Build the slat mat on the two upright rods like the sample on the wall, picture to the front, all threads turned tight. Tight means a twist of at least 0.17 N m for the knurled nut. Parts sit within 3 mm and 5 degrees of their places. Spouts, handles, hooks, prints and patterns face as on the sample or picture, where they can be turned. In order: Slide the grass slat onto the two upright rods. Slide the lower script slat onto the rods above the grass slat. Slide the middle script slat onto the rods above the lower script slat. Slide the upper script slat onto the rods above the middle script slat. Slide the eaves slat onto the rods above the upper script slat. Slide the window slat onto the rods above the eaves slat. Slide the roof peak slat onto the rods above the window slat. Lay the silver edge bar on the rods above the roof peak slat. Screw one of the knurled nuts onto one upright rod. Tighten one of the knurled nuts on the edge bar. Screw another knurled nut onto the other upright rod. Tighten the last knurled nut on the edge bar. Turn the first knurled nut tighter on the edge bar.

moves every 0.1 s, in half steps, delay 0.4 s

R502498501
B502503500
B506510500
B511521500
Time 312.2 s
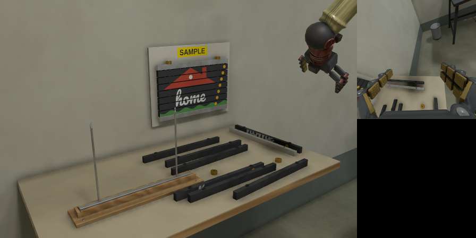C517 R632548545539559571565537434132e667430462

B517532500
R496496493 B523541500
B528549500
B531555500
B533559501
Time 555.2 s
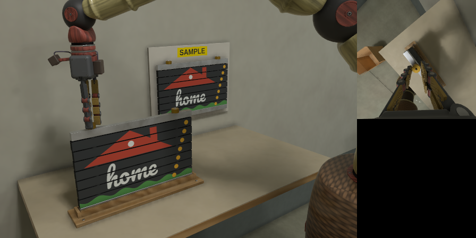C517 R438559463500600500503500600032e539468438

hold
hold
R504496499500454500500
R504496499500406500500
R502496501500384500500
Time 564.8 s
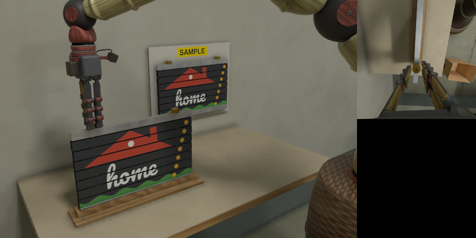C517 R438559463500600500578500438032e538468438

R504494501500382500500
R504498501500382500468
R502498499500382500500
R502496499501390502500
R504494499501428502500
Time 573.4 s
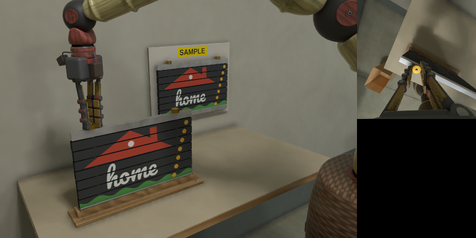C517 R438560463500600500546500589023e538468438

R504490501498616501500
R504490501498616501500
R504490501500618500500
R504490501500618500500
R504490501500616500500
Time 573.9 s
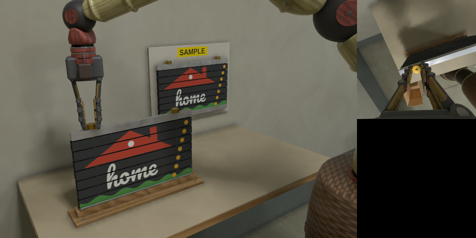C517 R438560463500600500600500509023e538468438

R504490501500616500500
R504490501500616500500
R504490499500616500500
R504490499500608500500
R504490499500570500500
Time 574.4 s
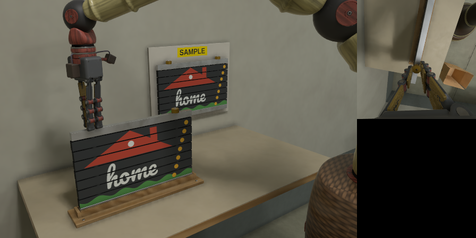C517 R438560463500600500567500426023e539468438

R504490501500530500500
hold
hold
R504490501499542502500
R504490501499586502500
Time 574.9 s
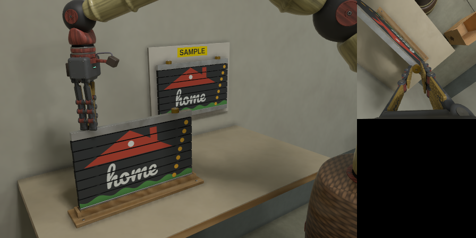C517 R438560463500600500481500402023e538468438

R504490499500608500500
R504490499500610500500
R502490501498612501500
R502490501498612501500
R504490501498612501500
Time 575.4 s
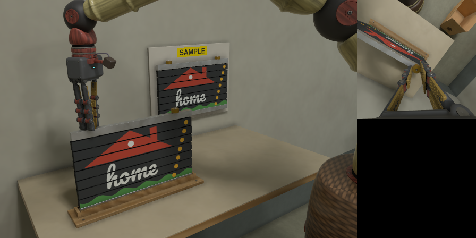C517 R438560463500600500445500417023e539468438

R504490499501604502500
R504490501501566502500
R504490501501526502500
hold
hold
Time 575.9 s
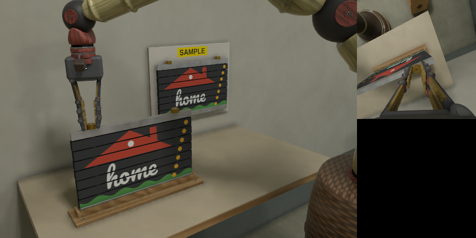C517 R438560463500600500400500500023e538468438

R504490501500540500500
R504490501500578500500
R504490501500598500500
R504490501500598500500
R504490501501598502500
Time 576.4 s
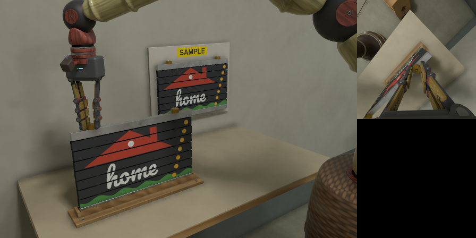C517 R438560463500600500402500521023e538468438

R506490500501598502500
R506490500501598502500
R504490501500592500500
R504492501498560501500
hold
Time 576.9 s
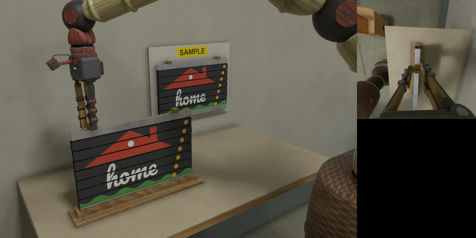C517 R437560463500600500452500588023e539468438

R506490500500504500500
hold
hold
R504490501500500500510
R505490503500500500509
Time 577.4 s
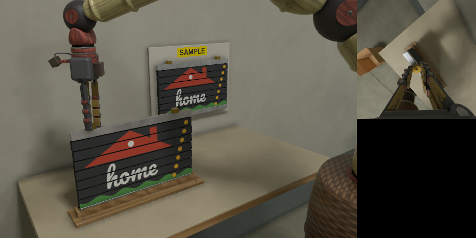C517 R438560463499600500503500600023e539468438

hold
hold
hold
R504504499
hold
hold
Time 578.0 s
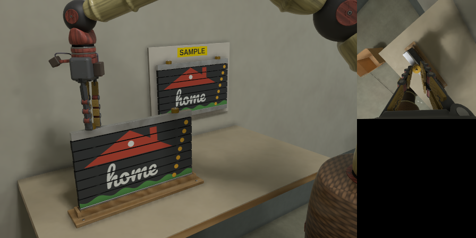C517 R438559463499600500503500600028e539467438

R504496499
hold
hold
hold
R504496501500454500500
